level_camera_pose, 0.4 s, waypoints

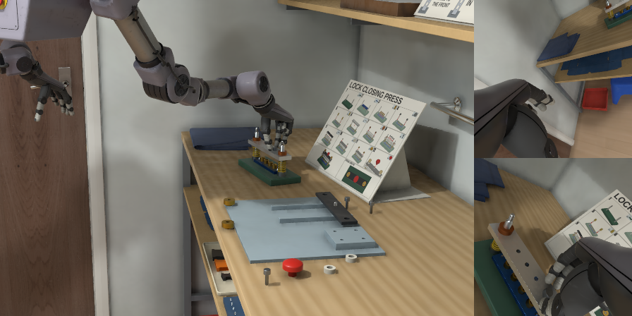R 117 488 1898, 5 100 1, 68 -4 73, 21, tips 15 28 124, 22 63 125, 5 64 125, -12 42 56, -28 40 51. L -543 415 1944, 0 100 0, -61 0 -79, 96, tips 15 12 123, 26 -105 124, 5 -106 125, -16 -106 122, -40 -102 103. Base. Camera 589, 0 27 96, 100 -1 0
R529622724505600501568496573021t500500500i500500500m500500500r500500500l500500500 L364604736500600500439500421096t500500500i500500500m500500500r500500500l500500500 B500500500

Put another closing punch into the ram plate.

R529609725505600501568496573023i500503500m500502500r500498509l500498508
